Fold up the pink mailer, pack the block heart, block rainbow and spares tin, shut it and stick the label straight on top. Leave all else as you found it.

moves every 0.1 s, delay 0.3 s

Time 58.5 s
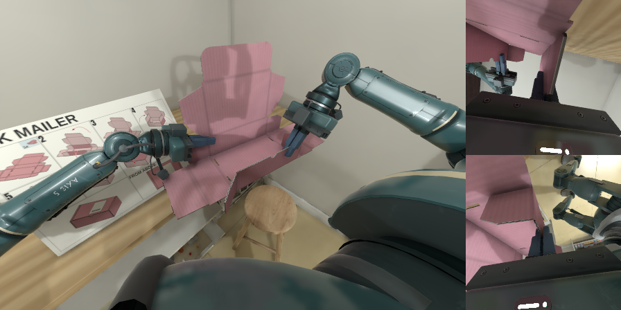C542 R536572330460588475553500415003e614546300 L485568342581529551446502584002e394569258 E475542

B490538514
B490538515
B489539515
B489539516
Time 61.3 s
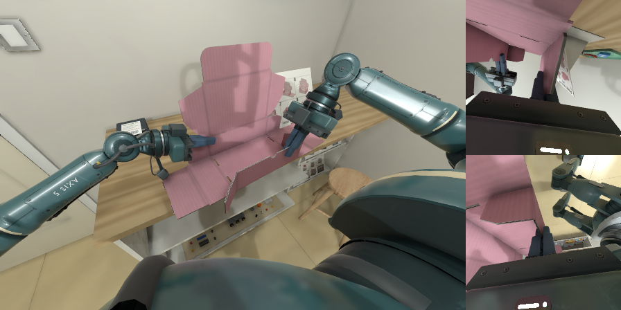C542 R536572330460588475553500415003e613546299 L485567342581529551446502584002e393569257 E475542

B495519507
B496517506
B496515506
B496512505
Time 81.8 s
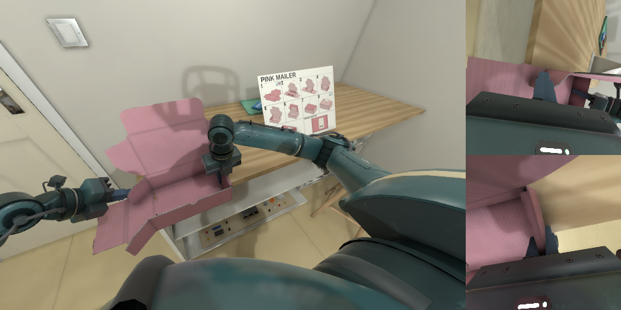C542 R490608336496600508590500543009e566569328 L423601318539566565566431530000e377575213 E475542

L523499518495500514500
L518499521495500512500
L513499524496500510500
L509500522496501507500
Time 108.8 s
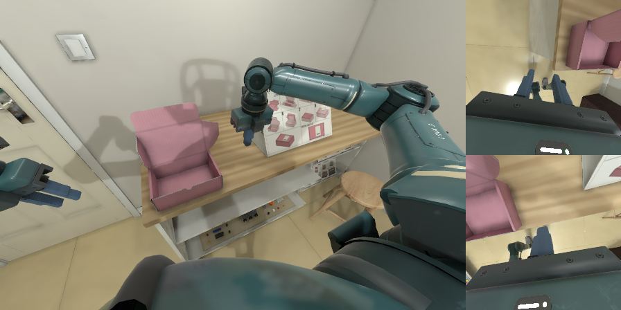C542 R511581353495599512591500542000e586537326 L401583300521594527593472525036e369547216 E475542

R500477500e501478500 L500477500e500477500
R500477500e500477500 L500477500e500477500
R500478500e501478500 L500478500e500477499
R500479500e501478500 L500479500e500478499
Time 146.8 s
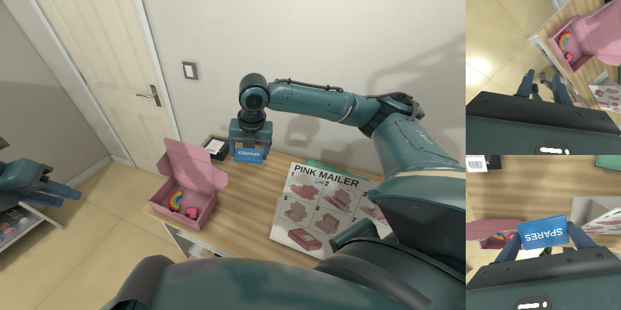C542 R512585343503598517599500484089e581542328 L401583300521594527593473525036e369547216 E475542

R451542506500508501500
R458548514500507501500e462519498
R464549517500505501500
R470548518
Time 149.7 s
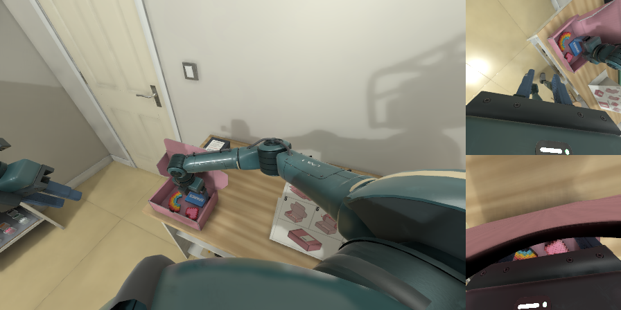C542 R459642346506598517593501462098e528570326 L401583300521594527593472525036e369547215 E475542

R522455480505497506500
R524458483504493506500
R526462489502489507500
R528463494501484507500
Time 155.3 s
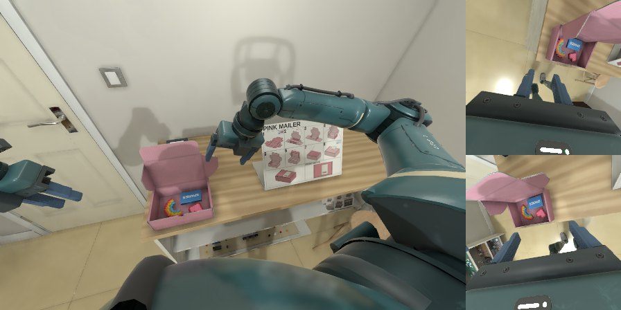C542 R493581333463591516592534521098e588544325 L401584300521594527593472525036e369547215 E475542

R500526500e500524500 L500526500e500525500
R500524500e500524500 L500524500e500524500
R500523500e500523500 L500523500e500523500
R500522500e500522500 L500521500e500522500
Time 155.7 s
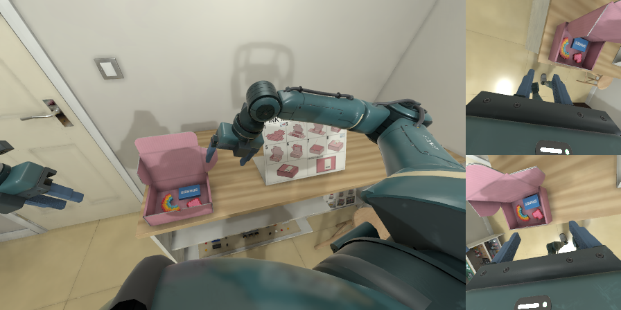C542 R493582333462591516592534521098e588543325 L401585300521594527593472525036e369546215 E475542

R500521500e500522500 L500521500e500522500
R500522500e500522500 L500522500e500522500
R500521500e500522500 L500521500e500521500
R500521500e500521500 L500520500e500521500
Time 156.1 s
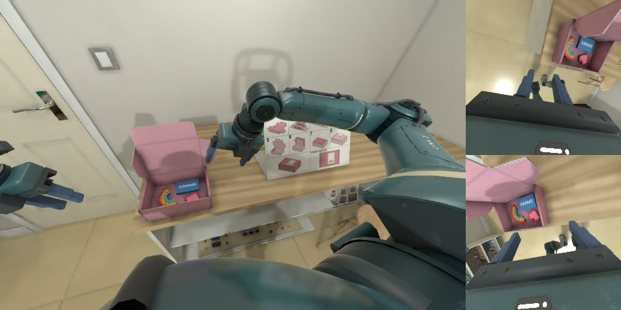C542 R493583333462591516592534521098e588544325 L401585300521594527593472525036e369547215 E475542

R500519500e500520500 L500519500e500520501
R500521500e500521500 L500522500e500522501
R500523500e500522500 L500523501e500523500
R500521500e500521500 L500521500e500521500
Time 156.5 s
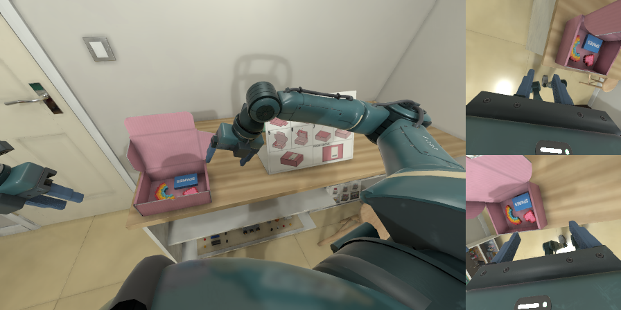C542 R493583333463591516592534521098e588544325 L401585300521594527593472525036e369547215 E475542

R500518500e500520500 L500518500e500520500
R500514500e500517500 L500514500e500518501
R500508500e500511500 L500508500e500512502
Le500505501
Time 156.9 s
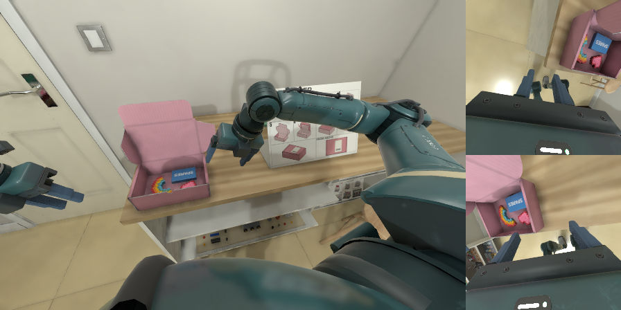C542 R493582333462591516592534521098e588544325 L401585300521594527593472525036e369547215 E475542

R500500500
hold
hold
hold
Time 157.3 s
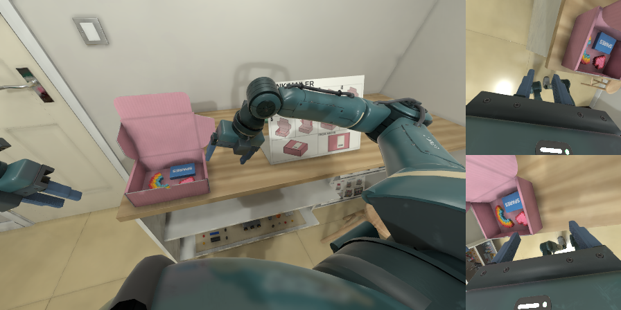C542 R493581333463591516592534521098e588544325 L401583300521594527593472525036e369548216 E475542

R500500511499500502460 L516503514502500506500
R500500522499500504460 L533505529504500511500
R500501528498499505460 L541505536505500514500
R499501528498499505460 L540506535505500514500
R499500527499499505460 L533513528503501514500
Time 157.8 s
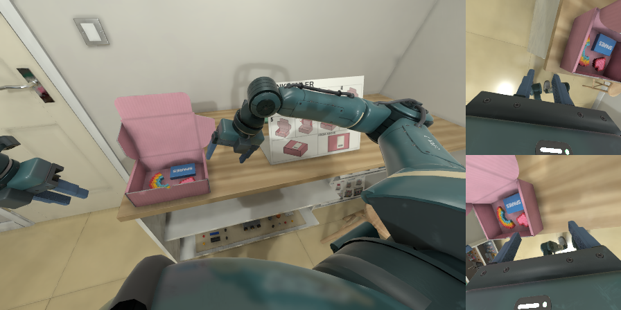C542 R493581335462591516591535521095e589545325 L403584302518594528593475525036e370548219 E475542

R500499527499500505460 L526523521501501513500
R500500527498500504460 L513533513501500508500
R499500525498499504460 L504539507
R499500516500499503460 L499527503500500500500
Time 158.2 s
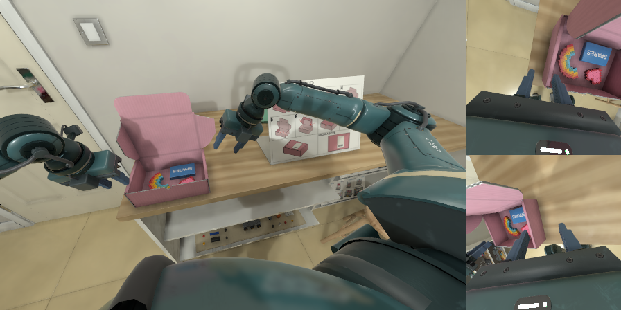C542 R493581348454588513588543521055e590546324 L420589317496594533597496523036e376550240 E475542

L499509501
hold
hold
hold
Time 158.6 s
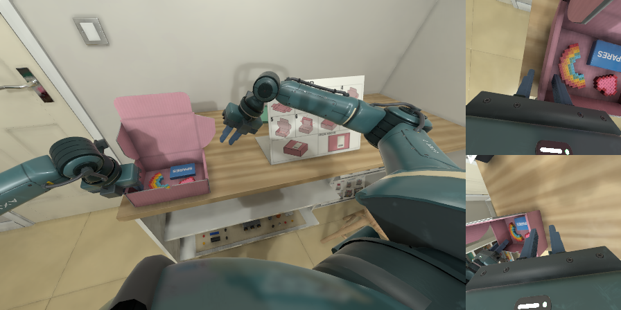C542 R493581356450586511586547521019e590547324 L422601320492594533597500524036e379555245 E475542

L500500500500500500464
hold
hold
hold
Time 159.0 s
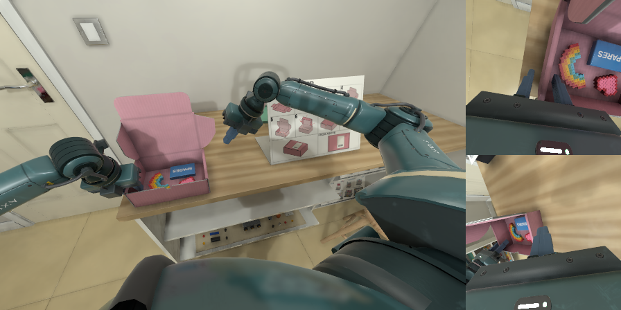C542 R493581356450586511586547521000e590547324 L422601320492594533597500524036e379555245 E475542

hold
hold
hold
hold
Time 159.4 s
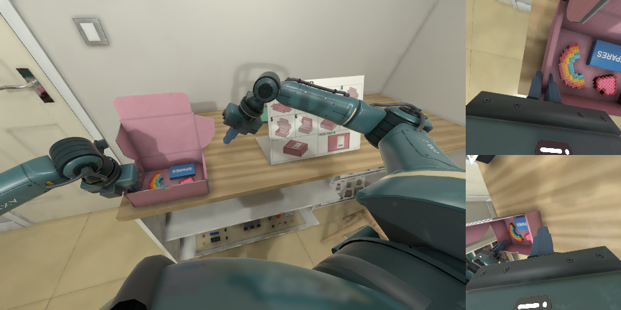C542 R493581356450586512586547521000e590547324 L422601320492594533597500524009e379555245 E475542

R494496522499500502500
R487492542498501505500
R481492540498501508500e479502511
R479495524498501512500e487504506
R476497509498501516500
R475499498498501518500
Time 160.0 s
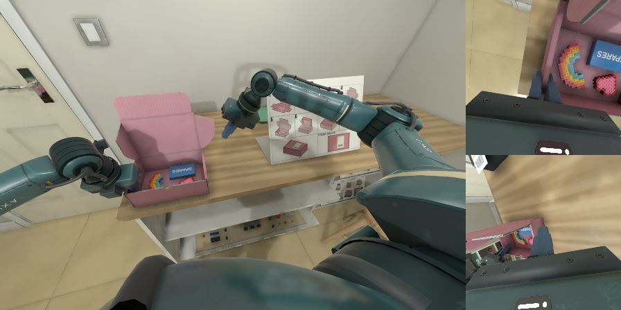C542 R490579365447584510584550520000e585548326 L422601320492594533597500524009e379555245 E475542

R484500486502505515500
R496500477506508509500
R501499469509509502500
R498499467511509496500
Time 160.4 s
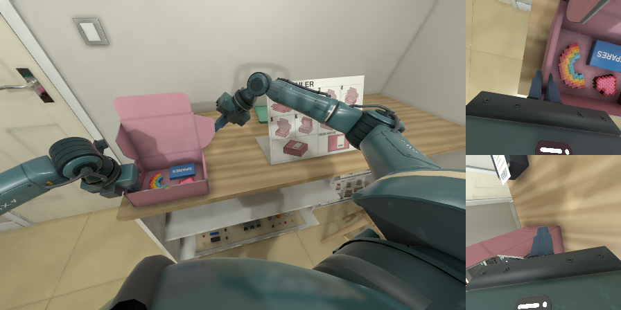C542 R481578370431572508572567517000e582552327 L422601320492594533597500524009e379555245 E475542

R492500471512508491500
R488500478512507487500
R484500484511506485500
R480500489511505485500
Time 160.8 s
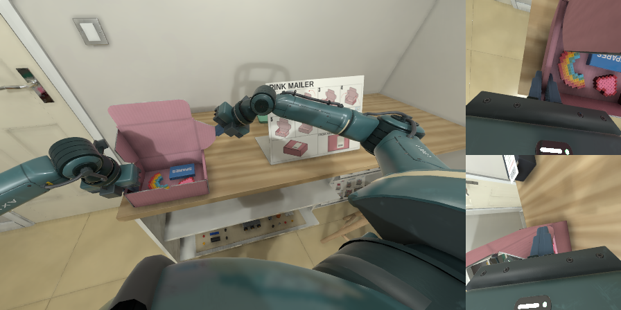C542 R479578359430566525571569517000e589552323 L422601320492594533597500523009e379555245 E475542

R476500493512504485500
R474500496512503485500e446489516
R475500504509502486500
R475501512506501488500
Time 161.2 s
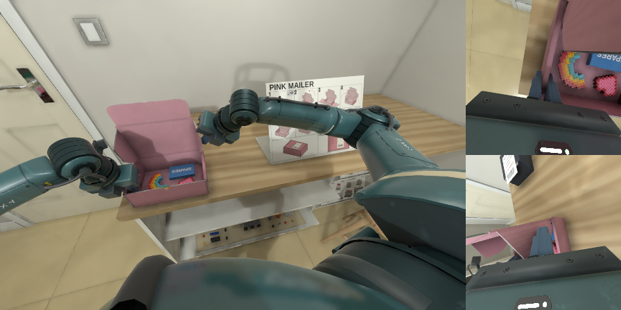C542 R473578352446573543584550520000e577550329 L422601320492594533597500523009e379555244 E475542

R478502520505501489500
R480502521504500490500
R487501514503500494500
R498500504501500499500
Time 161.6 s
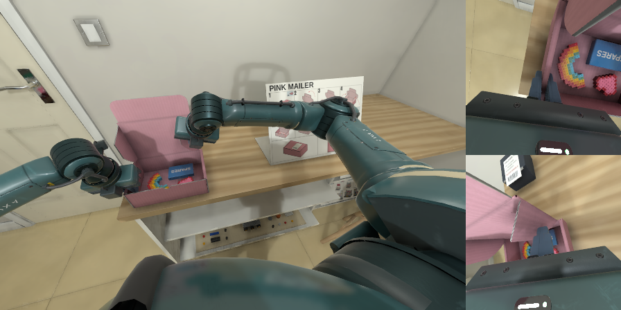C542 R464578354463574556593530522000e558547335 L421602320491594533597500525009e379555245 E475542

R510500490498499504500
R520499480495499508500
R528500480492499508500e538505496
R530500487490497505500e539501494
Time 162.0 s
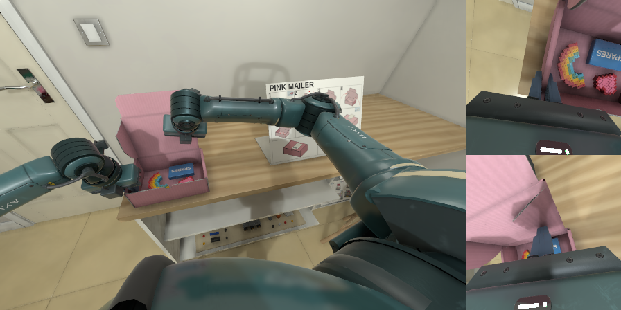C542 R459578359469575559595521522000e550545335 L422602320492594533597500525009e379555245 E475542

R532500495488496500500e537496493
R533500501487496496500
R532499504487496492500
R528500504489496490500
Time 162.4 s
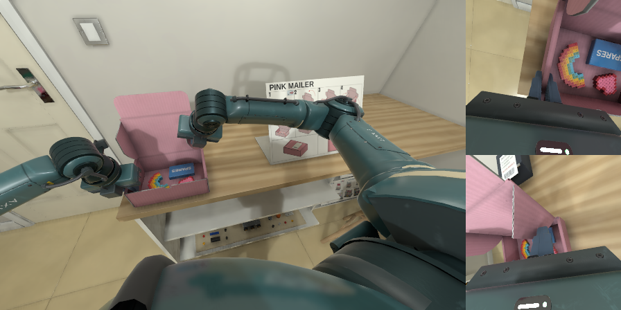C542 R469577352461577550592533522000e564547334 L422601320492594533597500524009e379555245 E475542

R517499502493497493500
hold
R501500500
hold
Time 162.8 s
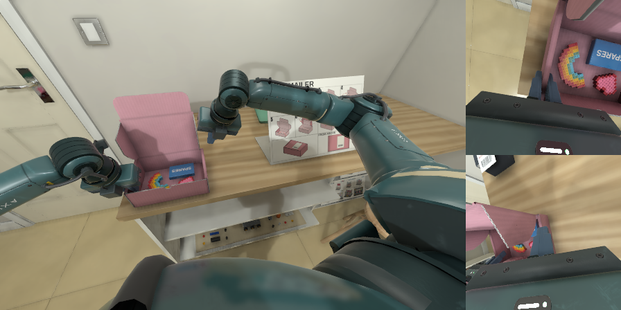C542 R482577353466588534594528522000e574544331 L422601320492594533597500524009e379555245 E475542

R500498500501499499534
R498487499505490497500
R495474497508480495500
R494467496510476493500
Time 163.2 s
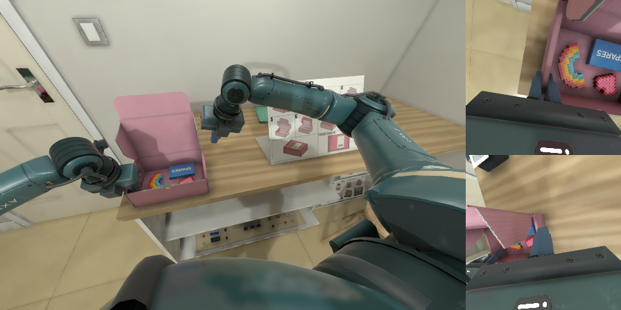C542 R483577353468589531594526522000e575544331 L422601320492594533597500524009e379555245 E475542

R494466496511475493500
R495467496511475493500
R495467496511475494500e495481500
R494466496511475494500
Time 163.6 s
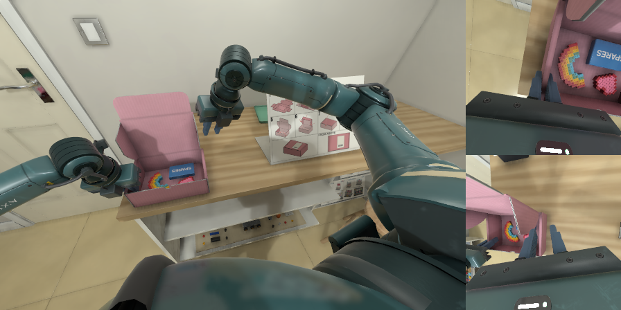C542 R481566351466588533585515550031e573540332 L422601320492594533597500524009e379555245 E475542

R494467496510475493500
R491471498510476493500
R487475500511476494500
R481481503511475494500
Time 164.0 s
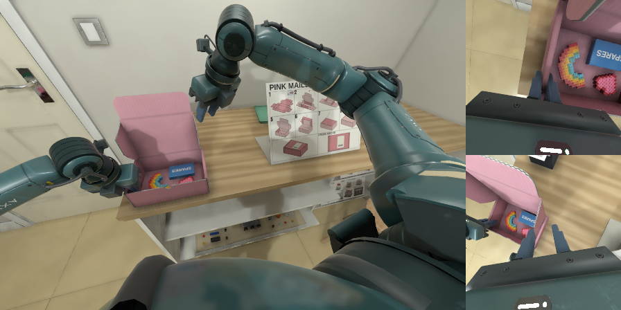C542 R479552350462586533562497579034e571532332 L422601320492594533597500524009e379555245 E475542

R476486505510475493500
R473488506510475493500
R474488506511475494500
R474488506511475494500e478490500
